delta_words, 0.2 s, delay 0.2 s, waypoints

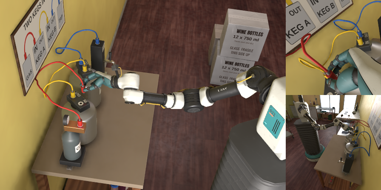R -192 1100 1202, -83 43 -35, -39 0 92, 14, tips 13 31 124, 24 60 125, 6 60 125, -10 43 56, -22 41 51. Base. Camera 2163, 5 69 73, 100 -7 0

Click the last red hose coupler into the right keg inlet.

R left 3 down 3 near 9 tipaway 0 close 13t502516495i498491497m500492497r500500500l501499501 B500500500
